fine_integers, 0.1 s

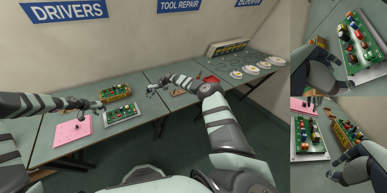R 599 -106 107, -32 30 -90, 48 87 12, 4, tips 13 27 104, 13 51 106, 6 37 62, -9 34 55. L 522 231 87, 1 0 -100, -55 83 0, 24, tips 13 -14 104, 13 -65 105, 5 -37 62, -8 -34 55. Base. Camera 133 -10 651, 65 -10 -76, -14 -99 0
59857,-10639,10742,-6512,-26503,-3105,417,1320,2740,10441,1329,5147,10561,561,3688,6191,-869,3372,5494,52169,23112,8677,-9075,29980,-36,2439,1261,-1392,10448,1252,-6501,10494,510,-3679,6192,-823,-3370,5546,0,0,0

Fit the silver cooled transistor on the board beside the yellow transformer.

59878,-10637,10731,-6510,-26501,-3104,425,1330,2718,10445,1325,5158,10564,557,3628,6159,-871,3371,5504,51014,26869,8593,-2645,31230,-70,2462,1254,-1405,10449,1253,-6502,10491,511,-3665,6157,-821,-3383,5507,4,1,-1
